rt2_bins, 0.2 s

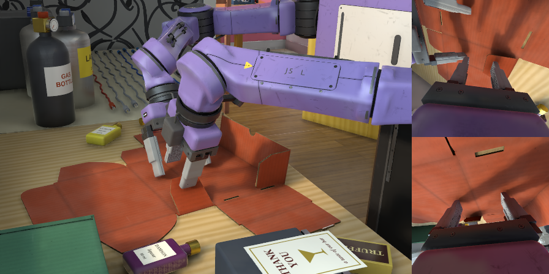R 531 -71 750, 0 51 -86, -100 0 0, 89. L 572 1 781, 0 -43 -90, 0 90 -43, 50. Base. Camera 910 651 1119, -48 -80 -36, -86 51 0

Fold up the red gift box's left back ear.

0 128 128 128 128 128 128 11 128 127 121 128 128 128 119 128 128 128
